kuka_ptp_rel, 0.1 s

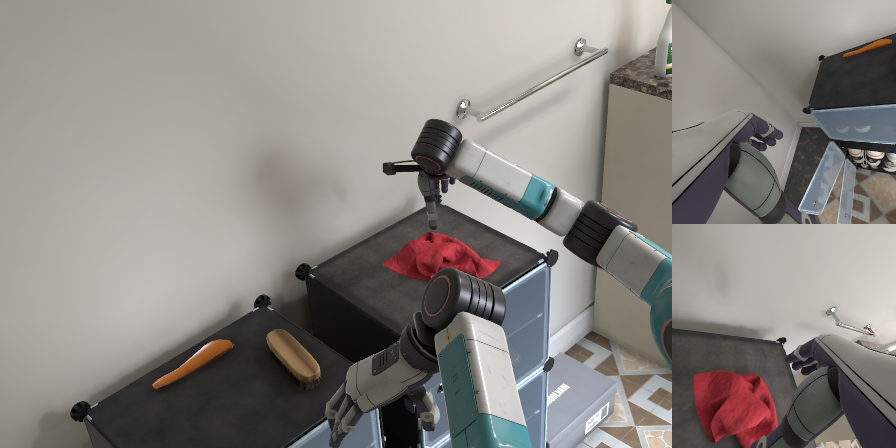R joints 55 72 -14 77 26 -108 62, 442 -706 148, -1 -3 -100, 1 -100 3, 93, tips 15 -10 122, 21 103 119, 4 105 123, -13 105 119, -28 102 98. L joints 118 20 -81 101 77 -96 79, 520 -33 249, 0 0 -100, -100 0 0, 93, tips 15 10 122, 21 -103 119, 4 -105 123, -13 -106 119, -28 -102 98. Torso joints 320. Camera 446 761 1057, 11 -84 -54, -99 -6 -10

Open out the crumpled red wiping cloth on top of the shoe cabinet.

R: PTP_REL {A1 -0.04, A2 -0.16, A3 0.09, A4 -0.11, A5 0.13, A6 -0.14, A7 0.30}
